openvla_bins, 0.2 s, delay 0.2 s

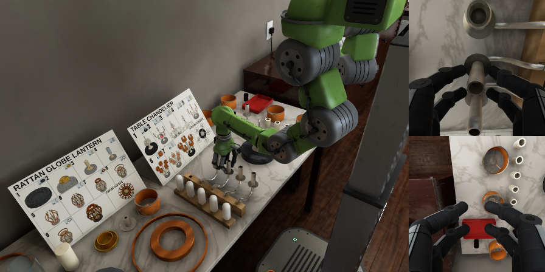R 497 -372 1465, 8 81 58, -65 48 -58, 22, tips 18 -19 147, 18 19 147, -18 19 147, -18 -19 147. L 90 128 1238, 8 81 58, -65 48 -58, 28, tips 18 22 147, 18 -22 147, -18 -22 147, -18 22 147. Base. Camera 923, -8 -81 -58

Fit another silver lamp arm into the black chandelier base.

128 128 128 128 128 128 44 128 128 128 128 128 128 128 128 128 128 128 128 128 128 128 128 128 128 27 128 127 128 128 130 128 128 130 128 128 126 128 128 128 128
